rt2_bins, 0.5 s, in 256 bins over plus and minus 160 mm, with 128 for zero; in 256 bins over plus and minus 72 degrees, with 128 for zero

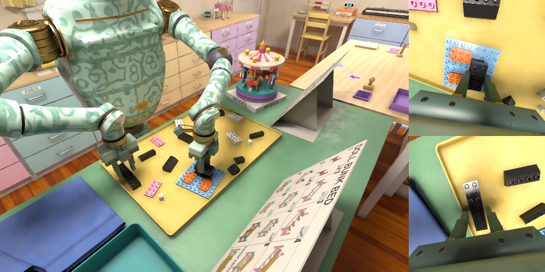R 329 -201 46, -1 0 -100, 7 100 0, 39. L 512 -9 51, -1 -1 -100, -24 97 0, 31. Base. Camera 883 -386 598, -55 56 -62, 72 69 -1

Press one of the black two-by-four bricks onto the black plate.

0 128 128 128 128 128 128 165 129 125 125 128 128 128 207 128 128 128
